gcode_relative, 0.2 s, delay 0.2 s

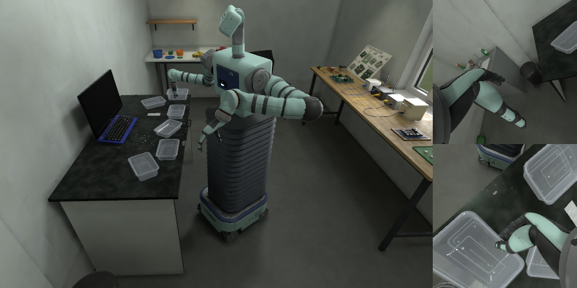R 32 -719 60, -40 -62 -68, 41 54 -74, 3, tips 12 30 105, 17 45 106, 4 46 105. L 419 300 302, 0 0 -100, -100 0 0, 81, tips 13 10 103, 18 -89 104, 3 -90 105. Base. Camera 890 975 881, -49 -66 -57, -80 60 0

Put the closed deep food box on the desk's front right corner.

T1 G91 G1 X0.0 Y0.0 Z0.0 A0.0 B0.0 C0.0 S0.0
T1 M100 (index) 0.6 1.0 1.0
